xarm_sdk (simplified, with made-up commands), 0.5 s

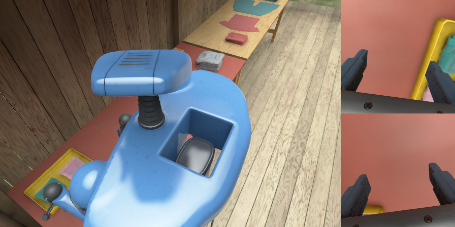R 428 -233 938, 17 -1 -99, -98 5 -17, 92. L 460 245 938, 17 -1 -99, 98 -5 17, 92. Base. Camera -239 344 2055, 35 -59 -73, -88 -48 -3
right.set_servo_cartesian([427.9, -232.8, 937.7, -170.2, -0.3, -92.9])
right.set_gripper_position(830)
left.set_servo_cartesian([459.9, 244.5, 937.8, 170.3, 0.3, 87.1])
left.set_gripper_position(831)
base.move(0.0, 0.0, 0.0)

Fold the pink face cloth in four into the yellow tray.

finish()
